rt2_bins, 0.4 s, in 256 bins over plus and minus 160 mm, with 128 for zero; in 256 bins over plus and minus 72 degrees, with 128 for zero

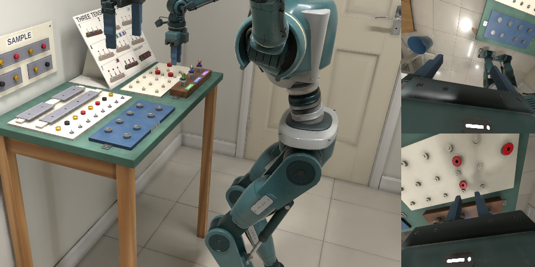R 475 -221 933, -1 0 -100, -2 -100 0, 31. L 333 464 1205, 0 0 -100, 0 -100 0, 110. Base. Camera -126 1332 1466, 26 -85 -45, -95 -32 5

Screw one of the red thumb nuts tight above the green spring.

0 137 133 113 128 128 128 184 128 128 128 128 128 128 0 128 128 128
